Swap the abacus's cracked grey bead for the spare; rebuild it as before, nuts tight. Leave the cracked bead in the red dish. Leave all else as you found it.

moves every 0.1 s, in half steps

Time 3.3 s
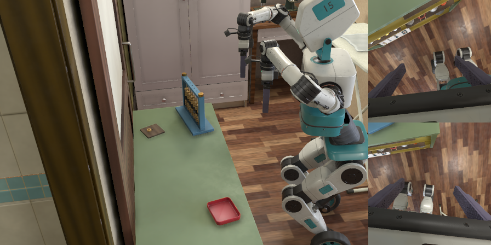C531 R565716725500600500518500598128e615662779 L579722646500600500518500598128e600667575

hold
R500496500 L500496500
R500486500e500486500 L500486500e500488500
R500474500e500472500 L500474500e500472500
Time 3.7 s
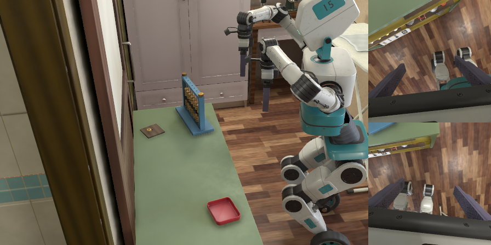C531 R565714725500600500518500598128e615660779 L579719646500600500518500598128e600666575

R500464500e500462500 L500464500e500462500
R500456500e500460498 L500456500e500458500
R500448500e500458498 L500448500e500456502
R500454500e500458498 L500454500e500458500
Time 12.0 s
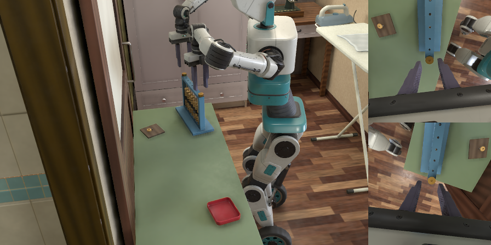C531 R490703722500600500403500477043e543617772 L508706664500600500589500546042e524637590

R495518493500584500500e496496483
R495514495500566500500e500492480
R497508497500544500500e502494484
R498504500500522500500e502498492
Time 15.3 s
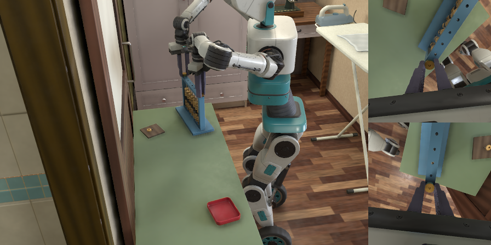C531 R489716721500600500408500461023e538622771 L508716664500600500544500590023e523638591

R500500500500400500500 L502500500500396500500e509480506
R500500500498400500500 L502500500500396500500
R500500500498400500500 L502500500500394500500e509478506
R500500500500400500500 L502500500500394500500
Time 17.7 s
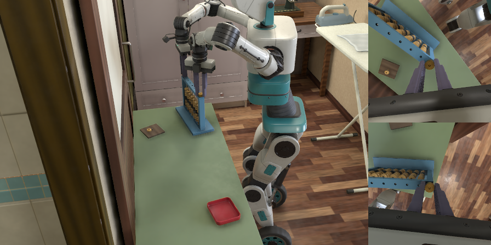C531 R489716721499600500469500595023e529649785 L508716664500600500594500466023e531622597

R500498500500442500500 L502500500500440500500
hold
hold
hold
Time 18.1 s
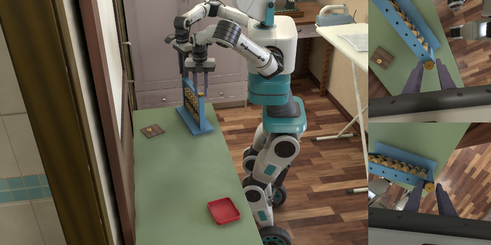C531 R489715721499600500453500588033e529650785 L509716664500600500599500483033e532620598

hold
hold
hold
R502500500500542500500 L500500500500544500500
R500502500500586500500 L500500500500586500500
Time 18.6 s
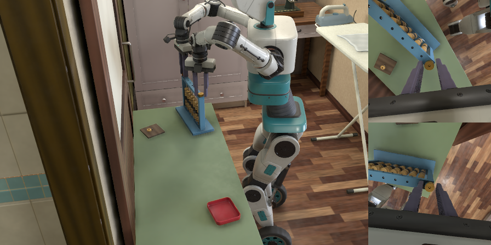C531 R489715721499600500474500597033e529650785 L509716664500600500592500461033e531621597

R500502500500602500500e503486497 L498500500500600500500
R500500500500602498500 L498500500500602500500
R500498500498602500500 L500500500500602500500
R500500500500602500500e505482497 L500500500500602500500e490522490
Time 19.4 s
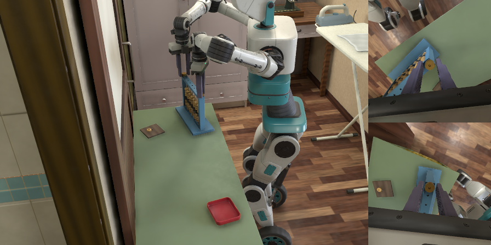C531 R489716721500600500597500526033e530643783 L508715664500600500461500408033e525633592

R500500500500602500500 L500500500500602498500
R500500500500602500500 L500500500500602500500
R500500500500602500500 L500500500500602500500e493516496
R502500500500602500500 L502500500500602500500
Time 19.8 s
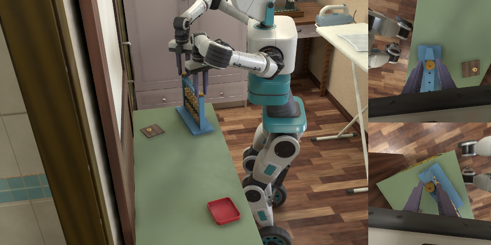C531 R489716721500600501587500450033e531639782 L508715664500600500407500462033e523637591

R500500500500602500500e508476492 L500500500500602500500
R500500500500602500500 L500502500500602500500
R498500500500602502500 L500500502500602500500e494514499
R500500500500602500500 L500500500500602500500
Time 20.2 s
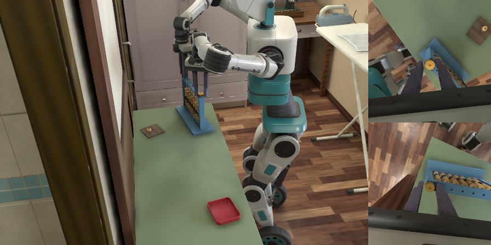C531 R489716721500600500526500403033e533634780 L508715664500600500408500539033e522641590

R502500500500602500500 L500500500500602500500
R500500500500602500500 L500500500500602500500e496512499
R500500500500602500500e510472482 L500500500498602500500
R500500500500602500500 L500500500498602500500
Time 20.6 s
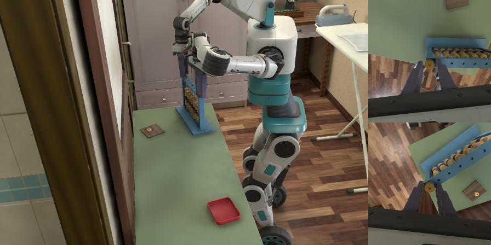C531 R489716721500600500450500414033e535629777 L508715664500600500462500593033e521644590

R500500500500602500500 L500500500500602500500
R500500500500602500500 L500500500500602500500
R500500498500602500500 L500500500500602500500e498508500
R500500500500602500500 L500500500500602500500
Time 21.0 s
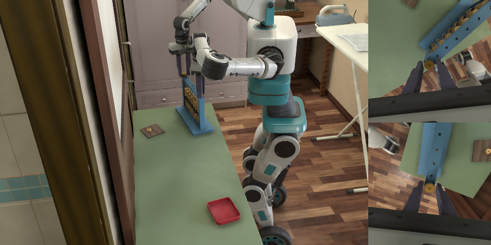C531 R489716721500600500403500475033e538624773 L508715664500600500539500592033e520647589

R500500500500602498500 L500500500500602500500
R500500500500594498500e513474470 L500500500498596500500
R500500500500558500500 L500500500500558500500
R500500500500520500500 L500500500500520500500
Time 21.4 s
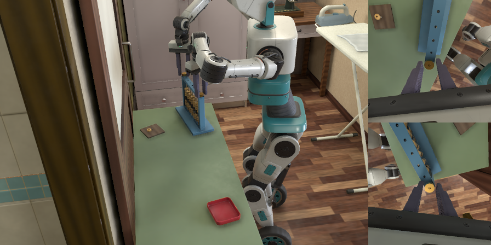C531 R489716721500600500404500529033e540619768 L508715664500600500581500558033e519650589

hold
R500500500500500500467 L500500500500500500467
L500500500
hold
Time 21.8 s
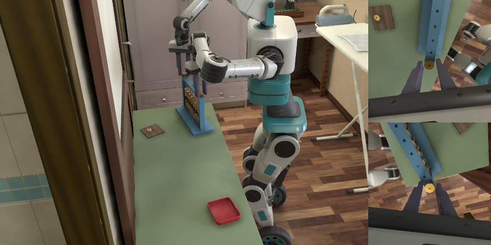C531 R489716721500600500405500530025e540619767 L508715664500600500582500557028e519650589

hold
hold
hold
R500500500500492500500 L500500500500492500500
R500500500500454500500 L500500500500454500500
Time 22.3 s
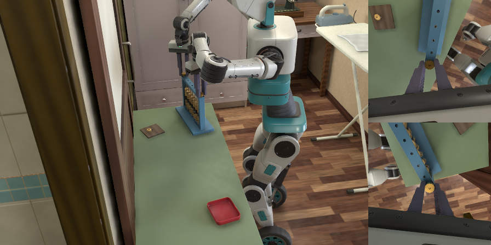C531 R489716721500600500404500528023e540619768 L508715664500600500580500559023e519650589

R500500500500412500500 L500500500500416500500e506482501
R500500500500394500500 L500500500500398500500
R500500500500392500500 L500500500500396500500
R500500500500394500500 L500500500500396500500
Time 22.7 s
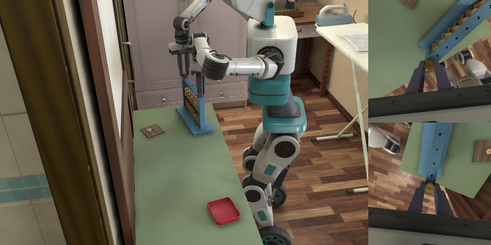C531 R489716721500600500411500455023e537624773 L508715664500600500522500598023e520647589

R500500500498394500500 L500500500500394500500e505482503
R500500500498392500500 L500500500500394500500
R500500500500392500500 L500500500500394500500
R500500500500392500500e493522515 L500500500500396500500e505484503
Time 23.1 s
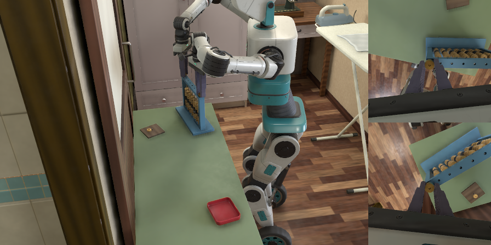C531 R489716721500600500472500404023e534631778 L508715664500600500444500583023e521644590

R500500500500392500500 L500500500500396500500
R498500500500392500500 L500500500500394500500
R498500500500392500500 L500500500500394500500e507480504
R498500500500392500500 L500500500500396500500
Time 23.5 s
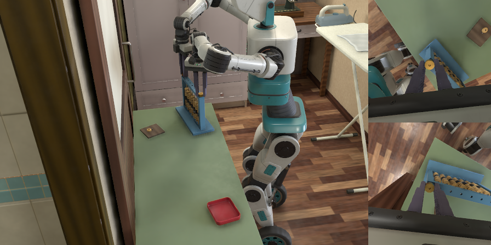C531 R489716721500600500552500415023e533636781 L508715664500600500401500517023e522640590

R498500500500392500500e494518507 L500500500500396500500
R500500500500392500500 L500500500500394500500
R500500498500392500500 L500500500500394500500e507478506
R500500498500392500500 L500500500500394500500
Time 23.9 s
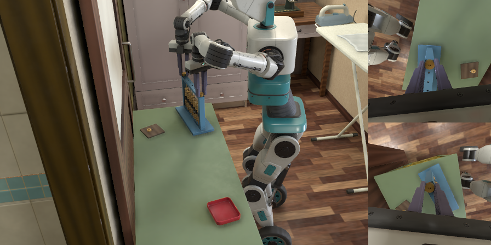C531 R489716721500600500598500481023e531640783 L508715664500600500420500441023e524636591

R500500498500392500500 L500500500500396500500
R500500498500392500500 L500500500500396500500e510478508
R500500498500392500500 L500500500500394500500
R500500498500392500500e497512503 L500500500500394500500
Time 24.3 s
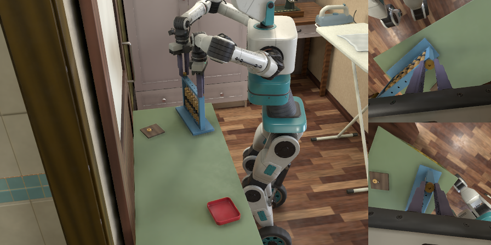C531 R489716721500600500581500559023e530645784 L508715664500600500487500401023e526632592

R500500498500392500500 L500500500500396500500
R500500498500392500500 L500500500500396500500e512474511
R500500498500392500500 L500500500500394500500
R500500498500392500500 L500500500500394500500
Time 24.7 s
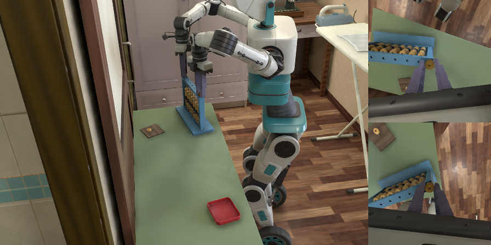C531 R489716721500600500511500599023e529648785 L508715664500600500563500422023e529626594

R500500500500392500500 L500500500500396500500
R502500500500392500500e498508502 L500500500500396500500e516468518
R500500500500400500510 L500500500500402500510
R500500500500438500500 L500500500500440500500
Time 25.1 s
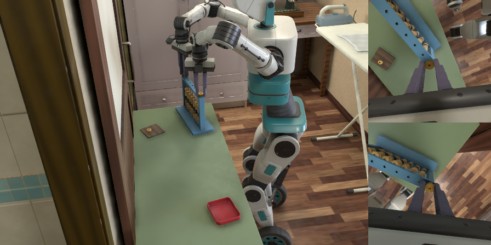C531 R489716721500600500436500577023e528651785 L508715664500600500599500489023e532620598

R500500500500478500500 L500500500500480500500
hold
L500500500500500500500
hold
hold
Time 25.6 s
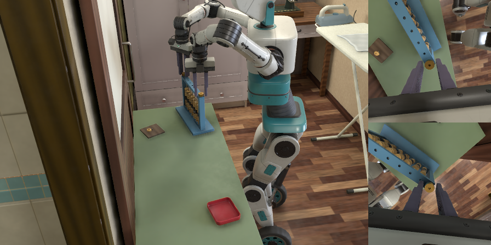C531 R489716721500600500429500570033e528652785 L508715664500600500600500499033e532619598

hold
R500500500500544500500 L500500500500544500500
R500500500500588500500 L500500500500588500500
R500500500500602500500e504484499 L500500500500602500500
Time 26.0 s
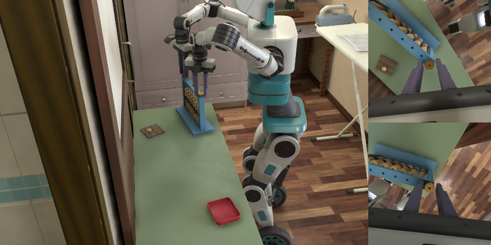C531 R489716721500600500464500593033e529651785 L508715664500600500590500457033e530623596

R500500500500602500500 L500500500500602500500
R500498500500602500500 L500500500500602500500e488522491
R500500500500602500500 L500500500500602500500
R500500498500602500500 L500500500500602500500
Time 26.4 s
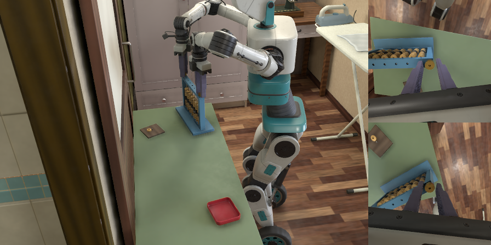C531 R489716721499600500541500591033e529647784 L508715664500600500534500406033e528628594

R502500500498602500500e505482497 L500500500500602500500
R500500500498602500500 L500500500500602500500
R500500500500602500500 L500500500500602500500e493518494
R500500500500602500500 L500500500500602500500
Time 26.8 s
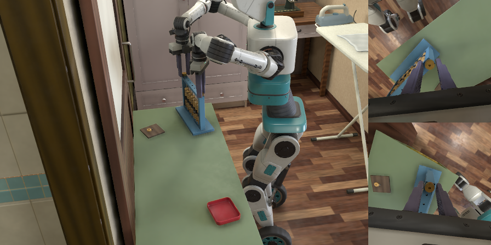C531 R489716721500600500593500536033e530644783 L508715664500600500457500410033e525633592

R500498500500602500500 L500500500500602500500
R500500500500602500500e506478493 L500500500500602500500e493518494
R500500500500602500500 L500502500500602500500
R500500500500602500500 L502502500500602500500
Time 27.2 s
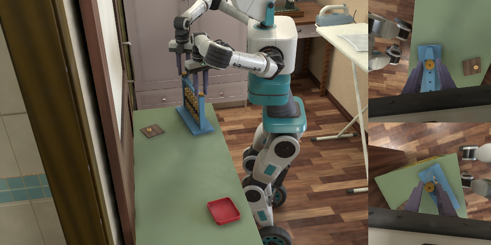C531 R489715721500600500591500459033e531640782 L508715664500600500406500467033e523638591

R500500500500602500500 L500500500500602500500e495516497
R500500500500602500500 L500500500500602498500
R500500500500602500500e508476492 L500500500500602498500
R500500500500602500500 L500500500500602500500
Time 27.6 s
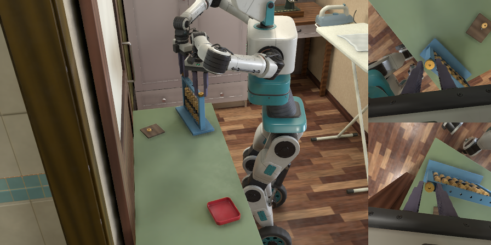C531 R489716721500600500536500407033e533635780 L508715664500600500410500543033e522642590

R500500500500602500500 L500500500500602500500e494512499
R500500500500602500500 L500500500500602500500
R500500500500602500500 L500500500500602500500
R500500500500602500500e512474484 L500500500500602500500e496512499
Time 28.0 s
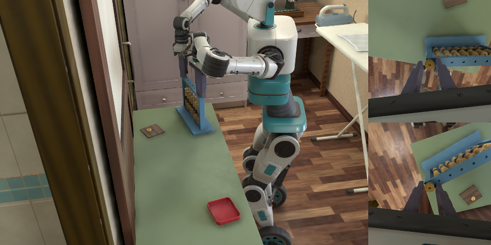C531 R489716721500600500459500409033e534631778 L509715664500600500467500594033e520645590

R500500500500602500500 L500500500500602500500
R500498500500602500500 L500500500500602500500
R500500500500602500500 L500500500500602500500e496512499
R500500500500602500500 L500500500500602500500
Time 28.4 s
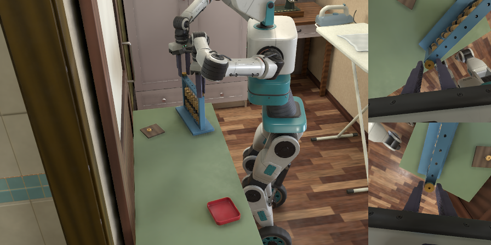C531 R489716721500600499407500464033e537625774 L508715664500600500543500590033e520648589

R500500500500594500500 L500500500500594500500
R500500500500558500500 L500500500500558500500
R500500500500520498500
hold
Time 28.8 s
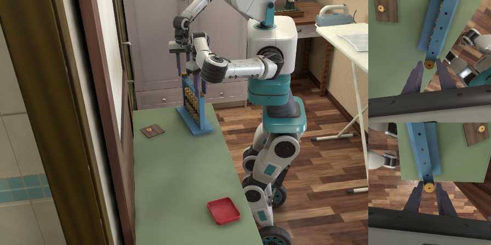C531 R489715721500600500400500500033e538622771 L508715664500600500572500570033e519650589

R500500500500498500468 L500500500500500500467
hold
hold
hold
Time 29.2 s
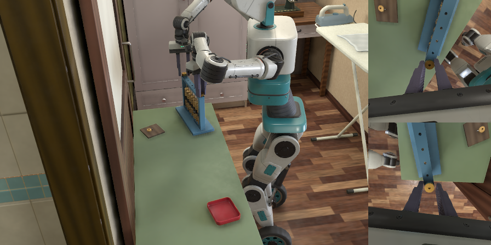C531 R489716721500600500400500499025e538622771 L508715664500600500572500570024e519650589

hold
R500500500
R500500500500494500500 L500500502500492500500
R500500500500458500500 L500500502500456500500e502490502
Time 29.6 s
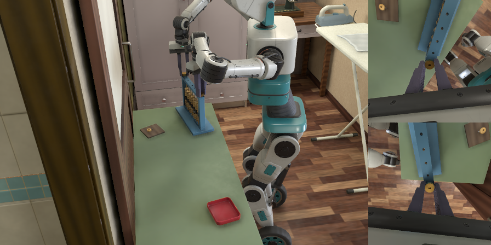C531 R489716721500600500400500493023e538622771 L508715664500600500567500575023e519650589

R500500500500418500500 L500500502500418500500
R500500500500400500500 L500500500500402500500e506482501
R500500500500398500500 L500500500500398500500
R500500500500398500500e492520517 L500500500500398500500
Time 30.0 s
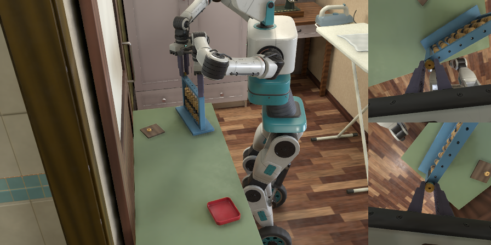C531 R489716721500600500432501427023e536627776 L508715664500600500498500600023e520647589

R500500500500398500500 L500500500500398500500
R500500500498398500500 L500500500500396500500e505484505
R500500500498398500500 L500500500500396500500
R500500500500398500500 L500500500500398500500
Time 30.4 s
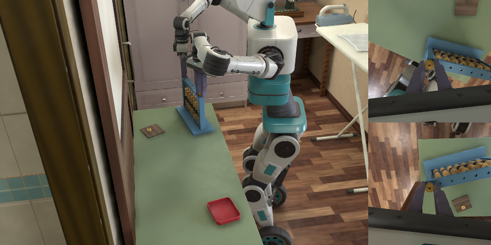C531 R489715721500600500504500400023e534632779 L508715664500600500428500569023e521644590

R500500500500398500500 L500500500500398500500e507478506
R500500500498398500500 L500500500500398500500
R500500500498398500500e496516509 L500500500500398500500
R500500500500398500500 L500500500500398500500
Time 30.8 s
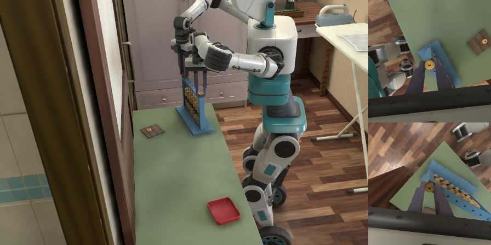C531 R489715721500600501573500432023e532637781 L508715664500600500400500498023e523640590

R500500500500398500500 L500500500500398500500
R500500500498398500500 L500500500500398500500e507480506
R500500500498398500500 L500500500500398500500
R500500500500398500500 L500500500500396500500
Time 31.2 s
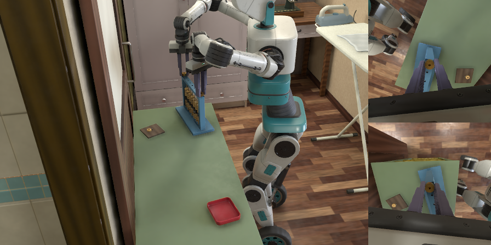C531 R489715721500600500600500504023e531641783 L508715664500600500431500428023e524636591

R500498498500398500500 L500500500500396500500e509478506
R500498498500398500500 L502500500500398500500
R500498500500398500500e498510502 L502500500500398500500
R500498500500398500500 L502500500500398500500e510476508
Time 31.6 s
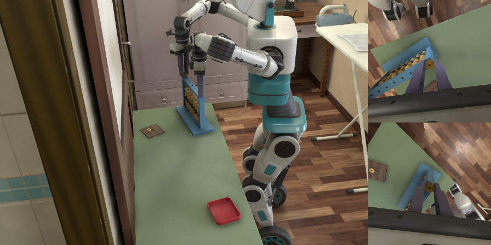C531 R489715721500600500568500573022e530645784 L508715664500600500503500400023e526632592

R500498500500398500500 L502500500500398500500
R500498500500398500500 L502500500500398500500
R500498500500398500500 L502500500500398500500e514474511
R500498500500398500500 L502500500500398500500
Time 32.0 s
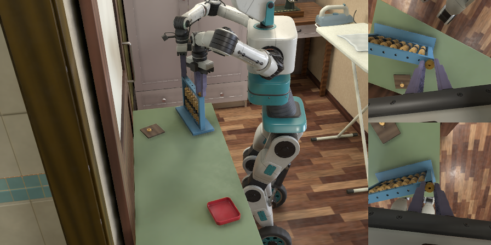C531 R489715721500600500496500600022e529649785 L508715664500600500572500431023e529626595

R500498500500398500500 L502500500500398500500
R500498500500398500500e498508500 L500500500500398500500e515470516
R500498500500404500510 L500500500500404500510
R500498500500440500500 L500500500500440500500
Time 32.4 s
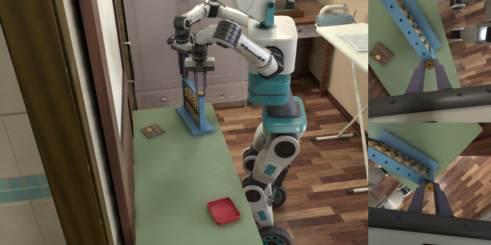C531 R489715721500600500431500573022e528651785 L508715664500600500600500496023e532620598

hold
hold
R500500500500500500500
hold
hold
